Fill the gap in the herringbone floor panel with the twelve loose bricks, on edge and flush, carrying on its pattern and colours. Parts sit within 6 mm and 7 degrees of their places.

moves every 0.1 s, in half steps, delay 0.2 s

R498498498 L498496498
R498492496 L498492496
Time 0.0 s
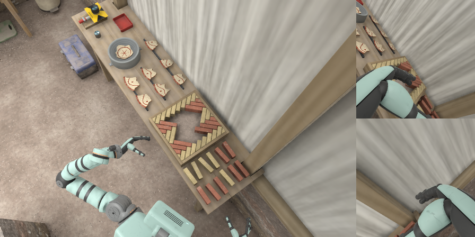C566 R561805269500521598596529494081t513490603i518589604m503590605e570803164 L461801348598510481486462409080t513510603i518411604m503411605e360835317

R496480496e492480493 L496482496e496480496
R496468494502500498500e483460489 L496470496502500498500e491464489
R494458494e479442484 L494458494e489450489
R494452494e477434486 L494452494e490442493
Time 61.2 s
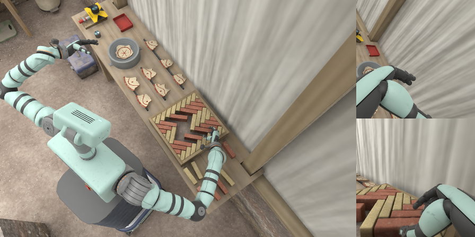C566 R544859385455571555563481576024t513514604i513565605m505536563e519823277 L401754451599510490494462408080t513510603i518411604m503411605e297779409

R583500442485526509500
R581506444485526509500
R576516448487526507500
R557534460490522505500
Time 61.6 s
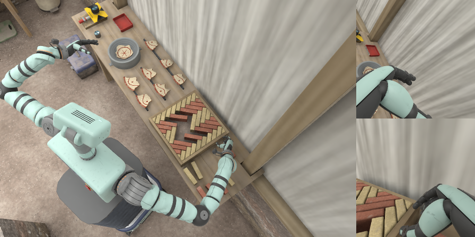C566 R560860374460573555576492564024t513514604i513565605m505536563e521817274 L401754451599510490494462408080t513510603i518411604m503411605e297779409

R536548475492516503500
R515534489
R502510496
hold
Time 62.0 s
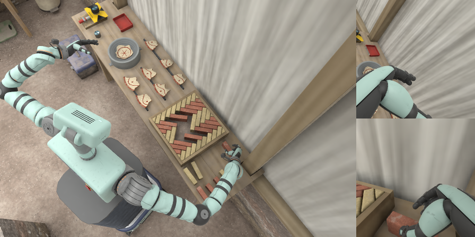C566 R571869366465576556585500553024t513514604i513565605m505536563e521817275 L401754451599510490494462408080t513510603i518411604m503411605e297779409

hold
hold
hold
R498498502
hold
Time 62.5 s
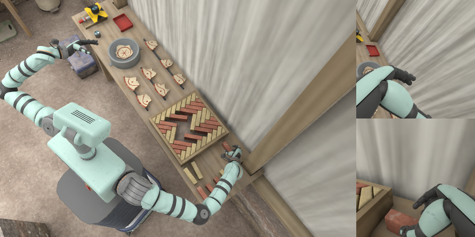C566 R571869366466576555585500553024t513514604i513565605m505536563e521817275 L401754451599510490494462408080t513510603i518411604m503411605e297779409

R498496500
hold
hold
R498508498t500503500i500497500
R498518498t500505500i500494500
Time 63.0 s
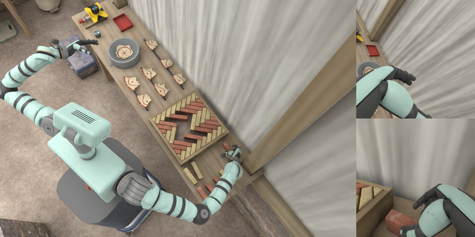C566 R571869367466576555585500553024t513514604i513565605m505536563e521817275 L401754451599510490494462408080t513510603i518411604m503411605e297779409

R500520498
R500516498t500505500i500494500
Rt500504500i500494500
Rt500504500i500494500
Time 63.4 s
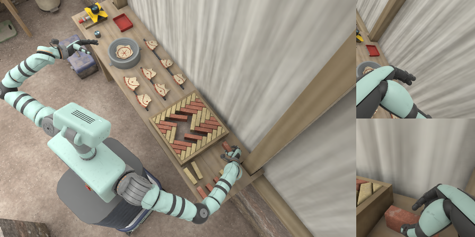C566 R571873366465576555585500553018t513518605i513560606m506536563e520820276 L401754451599510490494462408080t513510603i518411604m503411605e297779409

Rt500504500i500494500
Rt500505500i500499500
Rt500503499i501495498m500500499
Rt501507498i502491497m500500497
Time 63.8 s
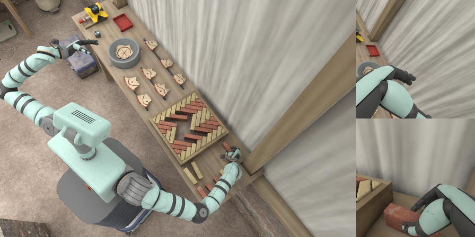C566 R571873366466576555585500553012t513521605i512556606m506536563e520820276 L401754451599510490494462408080t513510603i518411604m503411605e297779409

R500498498t501507498i502490497
Rt501509498i501491498m500500497
Rm500500497
R498492498
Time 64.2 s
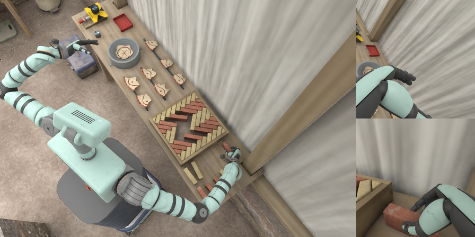C566 R571874366466576555585500553011t513522604i513554605m506536561e520821276 L401754451599510490494462408080t513510603i518411604m503411605e297779409

R498466498m500500497e511472489
R498436502
R489412507500494500500
R475404516500488500500m500500497
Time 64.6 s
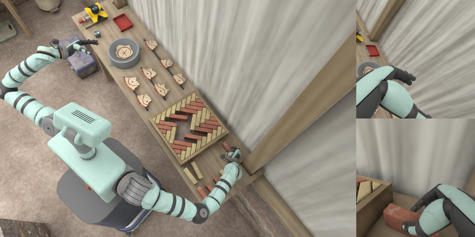C566 R571869366466576555585500553011t513522604i513554606m506537557e522815274 L401754451599510490494462408080t513510603i518411604m503411605e297779409

R451428540500478500500
R429460561500472500500
R420482570500470500500
R416492570500468500500m500501499
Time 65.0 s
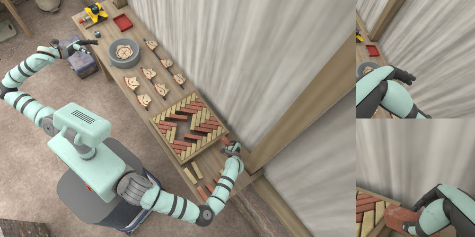C566 R565854371461576552580500560011t513522604i513554606m506537554e525808273 L401754451599510490494462408080t513510603i518411604m503411605e297779409

R414494572502468502500
R416496570502468502500
R416496570500468500500
R416496570500468500500
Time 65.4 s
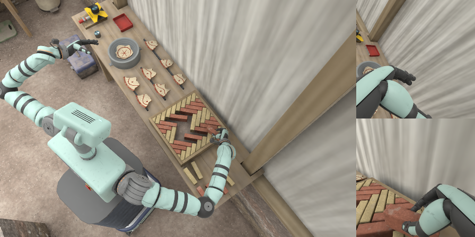C566 R547852387450576541564500577012t513522604i513554606m506537553e526811283 L401754452599510490494462408080t513510603i518411604m503411605e297779409

R416494572500470500500
R416494572500470500500
R416496570500470500500
R418498568502470500500
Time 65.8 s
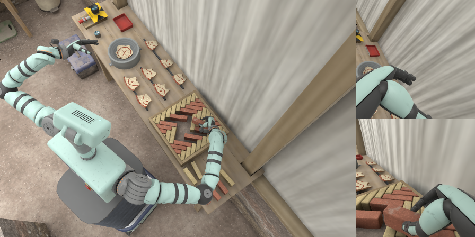C566 R526852404441576526541500591012t513522604i513554606m506538553e525817302 L401754452599510490494462408080t513510603i518411604m503411605e297779409

R427506559502474500500
R442512546500482500500
R468508524500490500500
R492500505
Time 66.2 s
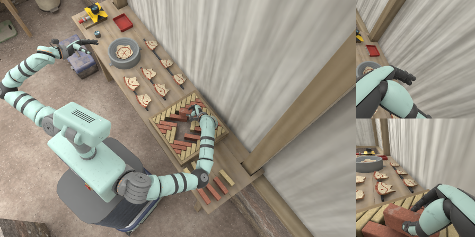C566 R510854418436576513521500598012t513522604i513554606m506538553e520819319 L401754452599510490494462408080t513510603i518411604m503411605e297779409

hold
hold
hold
hold
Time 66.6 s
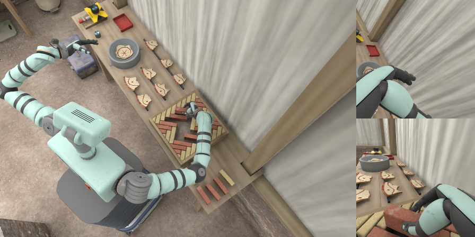C566 R507855421436576512518500598012t513522604i513554606m506538553e520820320 L401754452599510490494462408080t513510603i518411604m503411605e297779409

R500498496
R502498496
R502496496
hold
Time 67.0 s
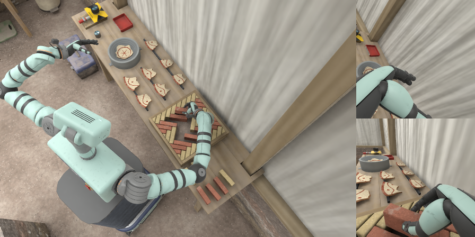C566 R507855420436576512518500598012t513522604i513554606m506538553e520820320 L400754452599510490494462408080t513510603i518411604m503411605e297779409

hold
R498496494514500497500
R497496492529502492500
R497500486533502493500
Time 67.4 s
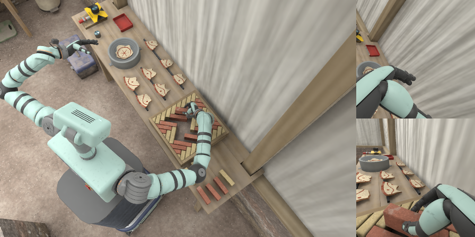C566 R507855420436576513518498598012t513522604i513554606m506538553e519821318 L401754452599510490494462408080t513510603i518411604m503411605e297779409

R497504482533500495500
R497506486524500496500
R499506492512500499500
R498504496504500500500
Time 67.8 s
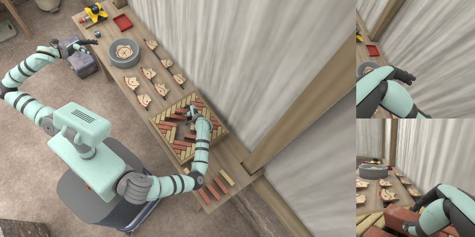C566 R507856418440574531518475595012t513522604i513554606m506538553e516830311 L400754452599510490494462408080t513510603i518411604m503411605e297779409

R498500496502500500500
R499496490
R497496486498500500500
R498496496486500503500e517476509
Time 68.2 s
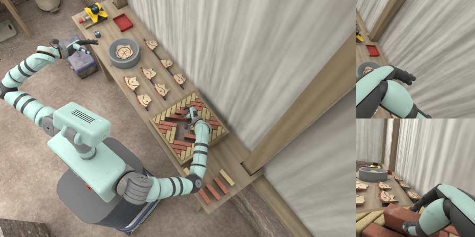C566 R507857418441573534518471594012t513522604i513554606m506538553e515831310 L401754452599510490494462408080t513510603i518411604m503411605e297779409

R501498508471500506500
R505500514465500505500
R503502514467500505500
R501502508478500504500
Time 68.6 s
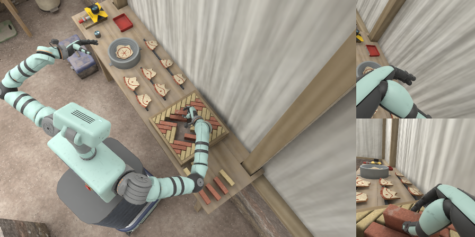C566 R507858418439576523518485597012t512522604i513554606m506538553e519824314 L401754451599510490494462408080t513510603i518411604m503411605e297779409

R502500502488500501500
R500498498
hold
R500496498500500500500
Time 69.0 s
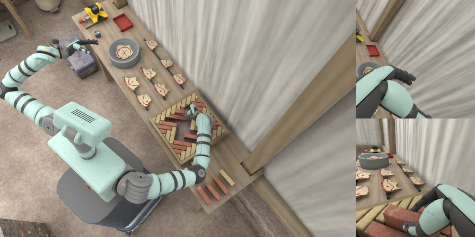C566 R507859420437577512519500598012t512522604i513554606m506538553e519821319 L401754452599510490494462408080t513510603i518411604m503411605e297779409

hold
R500498498
R500506498500500502500
R500512498498502504500t503509498
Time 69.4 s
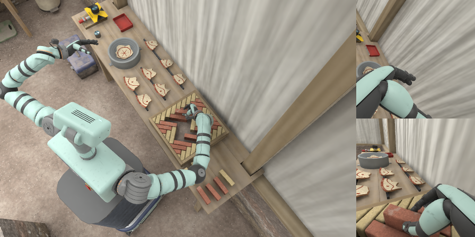C566 R507859420437577512519500598012t512522604i513554606m506538553e519821320 L401754452599510490494462408080t513510603i518411604m503411605e297779409

R500514498
R500514498
R500512498
R500510496
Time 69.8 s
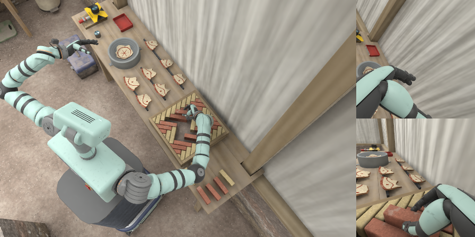C566 R507862420436576511519502598012t513522604i513554606m506538553e518823320 L401754452599510490494462408080t513510603i518411604m503411605e297779409

R500504496
hold
hold
hold
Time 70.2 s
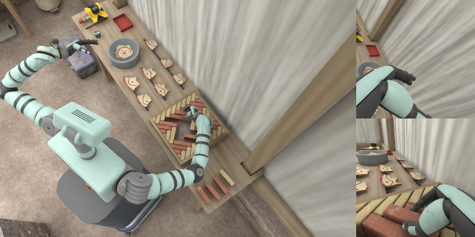C566 R507865420436576511519502598012t513522604i513554606m506538553e517823321 L401754452599510490494462408080t513510603i518411604m503411605e297779409

hold
hold
R498494498
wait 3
R500498498t501504499i501496499
Rt499500500i500499500
Rt500499500i500501500
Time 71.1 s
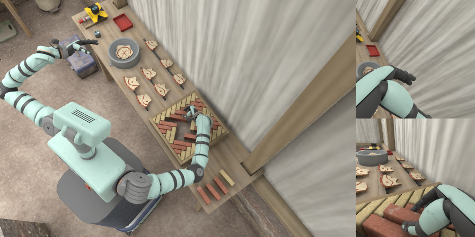C566 R507865420436576511519502598012t513522604i513554606m506538553e517823321 L401754452599510490494462408080t513510603i518411604m503411605e297779409

Rt500498500i500502500
Rt501498500i500502500
Rt500494500i500507500m500499503
Rt500494500i500509500m500499506
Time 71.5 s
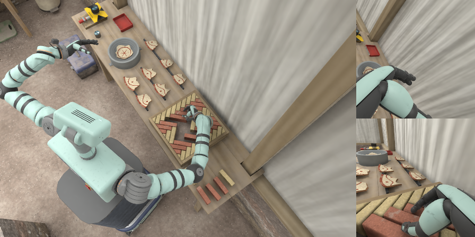C566 R507865420436576511519502598014t513520605i513556606m506538553e517823321 L400754452599510490494462408080t513510603i518411604m503411605e297779409

Rm500499506
Rm500500505
Ri500501500m499500504
hold
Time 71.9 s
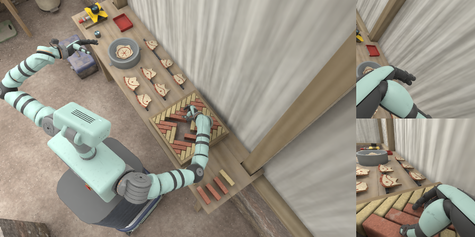C566 R507865420436576511519502598024t513514605i513564606m506536559e517823321 L400754452599510490494462408080t513510603i518411604m503411605e297779409

hold
R503488488502502500500
R506470472500508500500
R510466447500516498500
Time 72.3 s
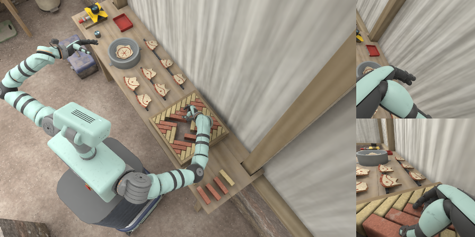C566 R507864419436576512520501598024t513514605i513565606m505536562e518823320 L400754452599510490494462408080t513510603i518411604m503411605e297779409

R516474419500524498500
R520484401498528498500
R518492397498528498500
R518496397498530498500
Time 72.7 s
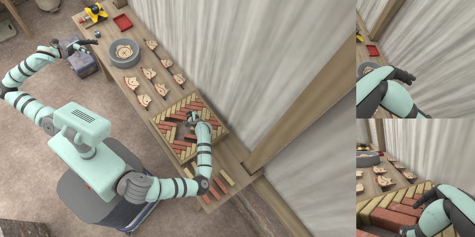C566 R510859407439577521534501594024t513514605i513565606m505536562e523820306 L400754452599510490494462408080t513510603i518411604m503411605e297779409

R520498397498530498500
R518498397498528498500
R518498399498528498500
R518498399498530498500
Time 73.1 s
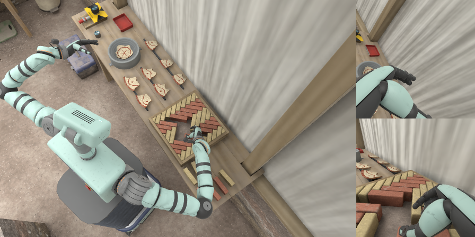C566 R515859382449579534556501583024t513514605i513565606m505536562e524812275 L401754452599510490494462408080t513510603i518411604m503411605e297779409

R518498399498530498500
R518498397498530498500
R518500399498530498500
R520504399498530498500
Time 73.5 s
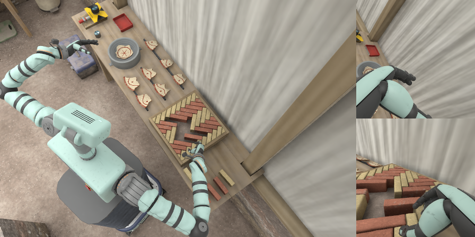C566 R519858360459580544574501568024t513514605i513565606m505536562e516805254 L401754451599510490494462408080t513510603i518411604m503411605e298779409

R520512399498530496500
R517528415498528496500
R513548441498522498500
R509546467500514500500
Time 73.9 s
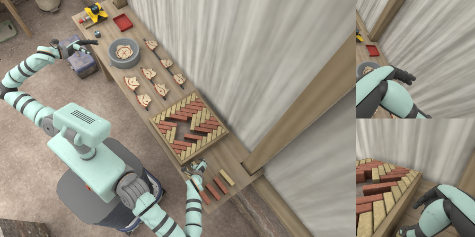C566 R523860342470581550585500552024t513514605i513565606m505536562e507801241 L401754451599510490494462408080t513510603i518411604m503411605e298779409

R503524488
hold
hold
hold
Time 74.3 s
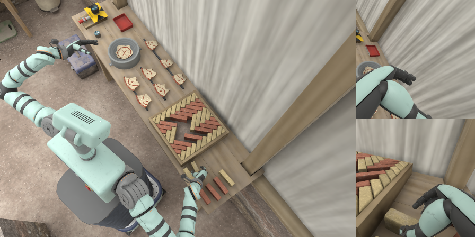C566 R524868336474581552589500545024t513514605i513565606m505536562e497808235 L401754451599510490494462408080t513510603i518411604m503411605e298779409

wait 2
R502498500
hold
R500498500
hold
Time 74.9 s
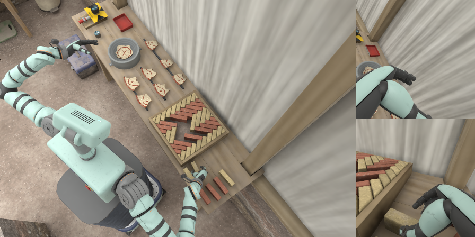C566 R524868336474581552589500545024t513514605i513565606m505536562e498808235 L401754451599510490494462408080t513510603i518411604m503411605e298779409

hold
R500510500498500498500t500506500i500494500
R500522500498502500500
R500522500i500493500
R500518498500500500500t500505500i500493500
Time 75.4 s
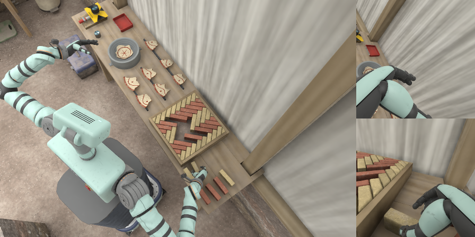C566 R524870336475582551589499545021t513516605i513563606m505536562e497811236 L401754451599510490494462408080t513510603i518411604m503411605e298779409

R498510498t500504500i500493500
Rt499504500i500493500
Rt500505500i500498499
Rt500503499i501494498
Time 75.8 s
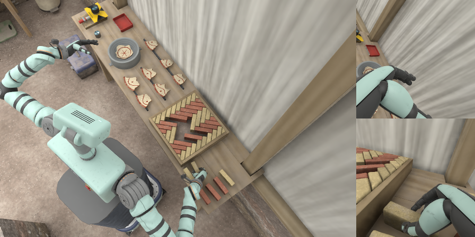C566 R524874336475582552590500545013t513521605i513556606m505536562e496813236 L401754451599510490494462408080t513510603i518411604m503411605e298779409

R500498500t500507498i501490497m500500498
Rt500507498i501488497
Rt501508498m501500497
Rt501509498i502491498m501500497
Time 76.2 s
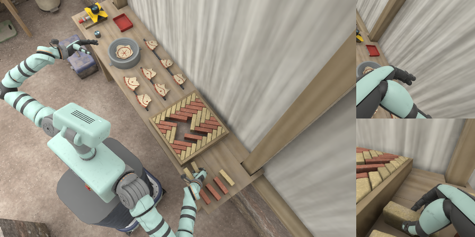C566 R524874336475582552590500545011t513522605i513554605m505536561e496813237 L401754451599510490494462408080t513510603i518411604m503411605e298779409

hold
R498492498m500500497
R498470498
R500442502
R499416510500504500500m500500497
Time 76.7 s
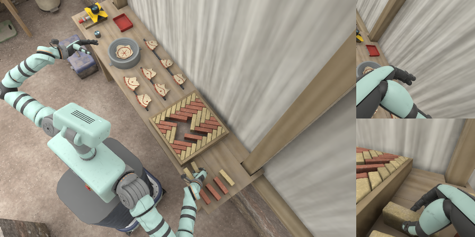C566 R524873336475582551590500544011t513522605i513554606m506536557e496812236 L401754451599510490494462408080t513510603i518411604m503411605e298779409

R500408522500510500500
R502428552500518500500
R504456583500526500500
R502478598502528500500t502509498m500501499
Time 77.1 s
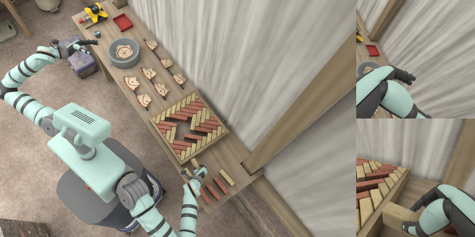C566 R525858339477582552591500541011t512522605i514554606m506537554e499804236 L401754451599510490494462408080t513510603i518411604m503411605e298779409

R500492602500528500500
R492496604500528500500
R480494601500528498500
R464494596500528498500
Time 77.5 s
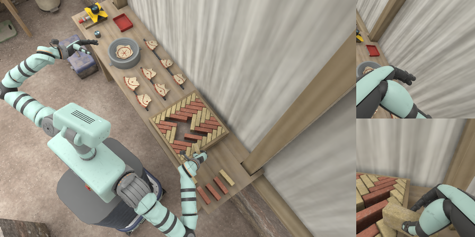C566 R525853362489582556598501519012t513522605i514554606m506537553e507830262 L401754451599510490494462408080t513510603i518411604m503411605e298779409

R453496591500528498500
R437496581500528500500e441564638
R428498573500528500500e428550625
R433506559500522500500
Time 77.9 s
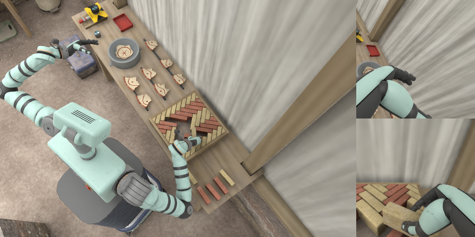C566 R518853383501582557600500498012t513522605i514554606m506538553e499847294 L401754452599510490494462408080t513510603i518411604m503411605e298779409

R449514542500516500500
R472510522e459514533
R492502503
hold
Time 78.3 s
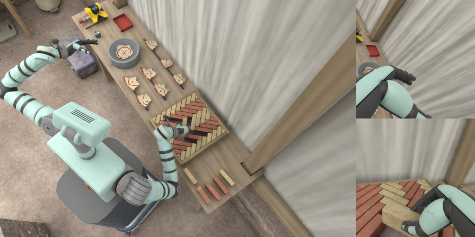C566 R505855396510582556598500483012t513522605i514554606m506538553e486853309 L400754452599510490494462408080t513510603i518411604m503411605e297779409

hold
hold
hold
hold
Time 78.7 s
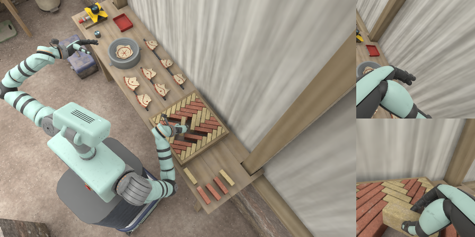C566 R505855396510582556598500483012t513522605i514554606m506538553e486853309 L401754452599510490494462408080t513510603i518411604m503411605e297779409

hold
hold
R502510494500504500500
R502522494500506500500
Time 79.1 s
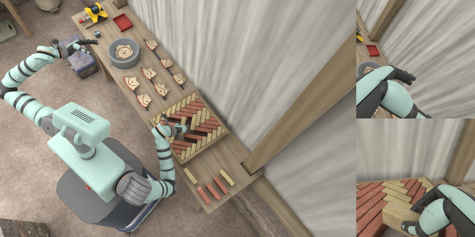C566 R505855396510582556599500483012t513522605i514554606m506538553e486853309 L400754452599510490494462408080t513510603i518411604m503411605e297779409

R504532496
R504538498e491506487
R504536500
R502528500
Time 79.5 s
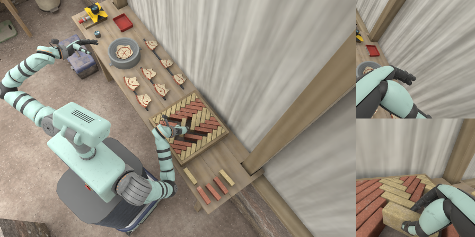C566 R506861396512582556598500480012t513522605i514554606m506538553e485854307 L400754452599510490494462408080t513510603i518411604m503411605e297779409

R502518498
R500508496
R500500496t502509498i500491497
hold
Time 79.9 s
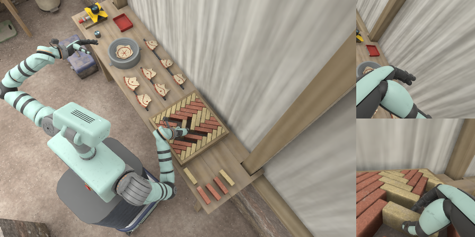C566 R506868396511582556598500480012t513522605i514554606m506538553e485854305 L400754452599510490494462408080t513510603i518411604m503411605e297779409

R500496498
hold
Rt501507499i501494499
Rt500502500i500498500
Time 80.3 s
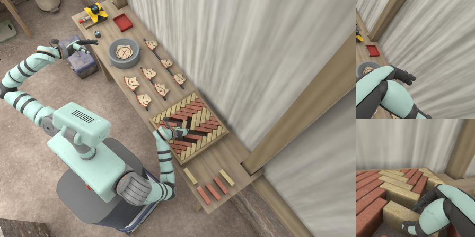C566 R506868396511582556598500480012t514522605i513554605m506537553e485854305 L400754452599510490494462408080t513510603i518411604m503411605e297779409

Rt500499500i500501500
Rt500498500
Rt500498500i500501500
Rt500498500i500502500
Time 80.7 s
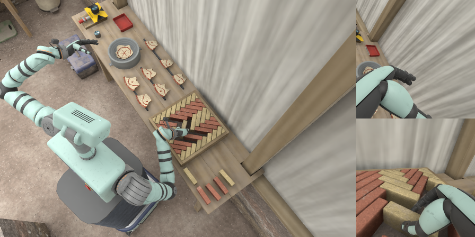C566 R506868396511582556598500480014t514520605i512555606m506537553e485854305 L400754452599510490494462408080t513510603i518411604m503411605e297779409

Rt500495500i500507500m500500501
Rt500493500i500509500m500499505
Rt499495500m500500505
Rt499498500m500500505
